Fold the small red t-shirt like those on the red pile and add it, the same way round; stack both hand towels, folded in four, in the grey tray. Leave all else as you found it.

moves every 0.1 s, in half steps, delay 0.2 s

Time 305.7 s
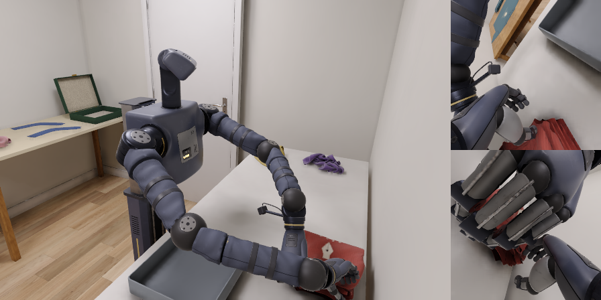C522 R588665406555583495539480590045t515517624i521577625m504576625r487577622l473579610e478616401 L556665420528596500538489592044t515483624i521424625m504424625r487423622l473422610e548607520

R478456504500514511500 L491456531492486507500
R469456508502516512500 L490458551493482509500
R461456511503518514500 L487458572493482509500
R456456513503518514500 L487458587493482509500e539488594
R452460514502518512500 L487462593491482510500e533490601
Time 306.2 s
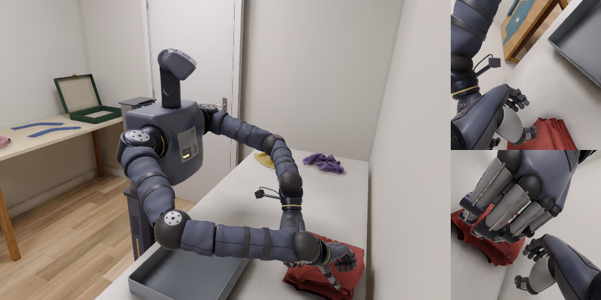C522 R581654407546588488551485585045t515517624i521577625m504576625r487577622l473579610e469608392 L553653429523597496529497596044t515483624i521424625m504424625r487423622l473422610e556604535

R448466516502518512500 L490468596494484511500
R446470517503518514500 L492472595494482511500
R444474515508522516500e462466480 L497476591497478510500
R442478516513526516500e459468482 L500480588502474510500
R438480518515528516500e455474483 L504480587504474509500
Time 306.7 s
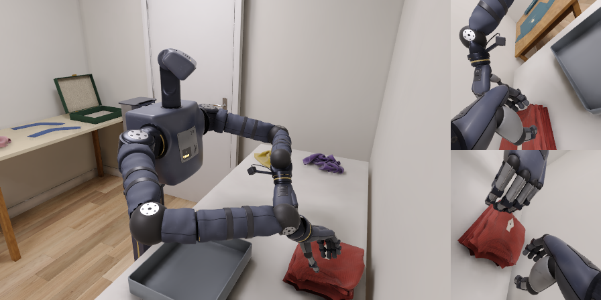C522 R567644410533593483566490574045t515517624i521577625m504576625r487577622l473579610e458598385 L550644454516598492512506599044t515483624i521424625m504424625r487423622l473422610e562603562

R433480520515528516500e451478485 L505482590504472509500
R428480524515528516500 L509482595504472509500
R422482526515528516500 L511484599504472509500
R418486527515528516500 L514486602504472511500
R415488529515528518500 L515488606502472512500
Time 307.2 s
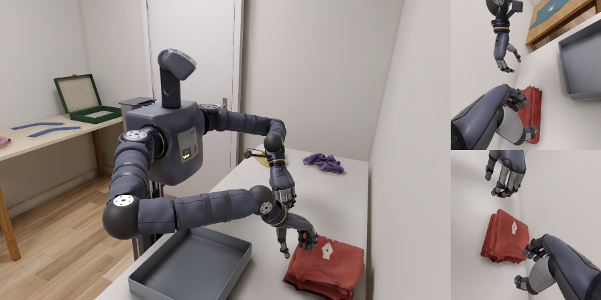C522 R548639416516598489584493553045t515517624i521577625m504576625r487577622l473579610e445593381 L552639478509600497486505599044t515483624i521424625m504424625r487423622l473422610e560600585

R409492531515526518500 L518492607502474510500e458474607
R413494530514524514500 L518496600503476507500e454472597
R445496519508516510500 L512498564502484506500e468486555
L504500522
R501502497
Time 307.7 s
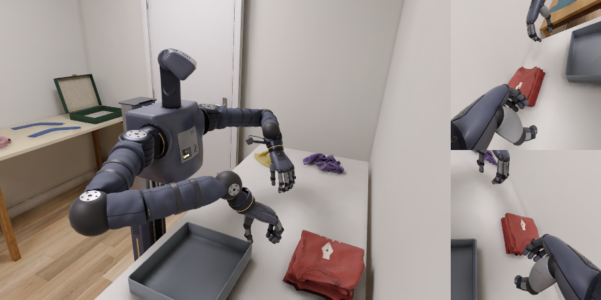C522 R525637424501600499595499531045t515517624i521577625m504576625r487577622l473579610e430590380 L555637506501600499463501593044t515483624i521424625m504424625r487423622l473422610e550596610

hold
hold
hold
R499498503 L499498503
R499498503 L500498500
